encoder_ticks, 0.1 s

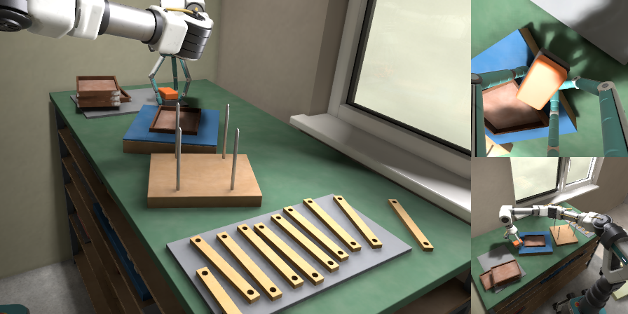R joints 65 59 -52 64 -110 107 -116, 539 -501 860, -21 -2 -98, 42 -91 -7, 35, tips 0 -44 199, 5 13 194, -4 13 194. Torso joints 325. Base. Camera -731 -482 1290, 88 -17 -44, -15 -99 8
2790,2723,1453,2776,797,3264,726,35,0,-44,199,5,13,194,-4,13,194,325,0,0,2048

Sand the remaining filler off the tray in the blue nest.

2783,2738,1454,2766,800,3255,704,20,0,-8,191,-3,-10,187,2,-10,188,326,0,0,2048
